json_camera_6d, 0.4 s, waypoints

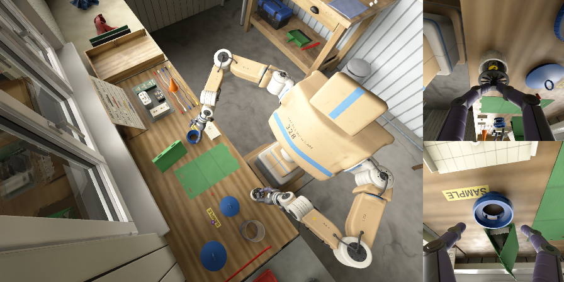R -109 -48 1205, -40 52 76, 40 84 -36, 101, tips 0 -59 146, 0 59 147. L 264 280 1057, -30 8 95, -72 63 -29, 7, tips 0 12 145, 0 -12 147. Base. Camera 1168, 1 -40 -92
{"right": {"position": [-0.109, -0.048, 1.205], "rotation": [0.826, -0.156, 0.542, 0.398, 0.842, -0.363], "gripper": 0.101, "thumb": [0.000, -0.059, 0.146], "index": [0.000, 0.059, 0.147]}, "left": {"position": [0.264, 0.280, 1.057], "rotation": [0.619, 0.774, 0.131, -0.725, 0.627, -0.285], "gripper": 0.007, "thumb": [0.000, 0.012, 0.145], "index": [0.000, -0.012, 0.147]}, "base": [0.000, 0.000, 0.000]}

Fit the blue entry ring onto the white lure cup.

{"right": {"position": [-0.111, -0.036, 1.233], "rotation": [0.825, -0.157, 0.542, 0.399, 0.842, -0.363], "gripper": 0.089, "thumb": [0.000, -0.051, 0.146], "index": [0.000, 0.054, 0.147]}, "left": {"position": [0.262, 0.292, 1.082], "rotation": [0.608, 0.785, 0.121, -0.724, 0.611, -0.320], "gripper": 0.000, "thumb": [0.000, 0.002, 0.141], "index": [0.000, 0.004, 0.140]}, "base": [0.000, 0.000, 0.000]}
